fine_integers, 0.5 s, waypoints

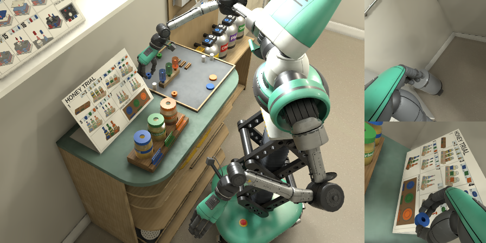R 554 -313 968, 1 0 -100, 83 56 1, 20, tips 15 30 124, 24 65 125, 6 65 125, -10 43 56, -22 41 51. L 350 455 969, -1 1 -100, -82 -57 0, 96, tips 15 12 123, 21 -106 124, 4 -106 125, -12 -107 122, -28 -104 102. Base. Camera 448 1001 2083, -3 -67 -74, -100 5 -1
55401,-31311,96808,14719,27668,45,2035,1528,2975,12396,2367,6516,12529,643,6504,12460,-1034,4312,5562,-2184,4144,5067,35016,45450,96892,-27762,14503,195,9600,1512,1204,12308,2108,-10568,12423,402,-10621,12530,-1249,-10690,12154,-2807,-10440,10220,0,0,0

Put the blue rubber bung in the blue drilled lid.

56686,-11962,99363,15669,27128,12,571,1625,4353,12000,2278,5887,12323,620,5912,12244,-1011,4259,5566,-2141,4140,5064,35034,45441,96974,-27754,14505,182,9600,1512,1204,12308,2108,-10568,12423,402,-10621,12530,-1249,-10690,12154,-2807,-10440,10220,12,-4,-3
